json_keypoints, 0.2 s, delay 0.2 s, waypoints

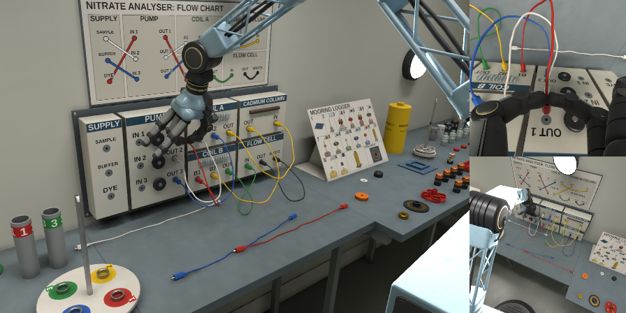R 895 51 262, 30 -2 -96, 8 100 1, 0, tips 0 -14 157, 30 115 165, 0 8 160, -30 118 163. Base. Camera 13 701 652, 67 -65 -37, -68 -73 3
{"arm": {"points": [859.8, 53.4, 377.1, 894.5, 41.3, 262.4, 896.0, 61.3, 262.5], "thumb": [0.0, -14.0, 157.2], "index": [30.3, 114.9, 165.2], "middle": [0.0, 8.3, 160.1], "ring": [-30.3, 117.8, 162.9]}, "base": [0.0, 0.0, 0.000]}

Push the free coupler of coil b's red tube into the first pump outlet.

{"arm": {"points": [864.9, 53.4, 376.0, 900.4, 40.9, 261.6, 901.8, 61.3, 261.6], "thumb": [0.0, -11.6, 156.0], "index": [30.3, 120.9, 160.2], "middle": [0.0, 3.6, 156.8], "ring": [-30.3, 117.7, 163.0]}, "base": [0.2, 0.0, 0.000]}
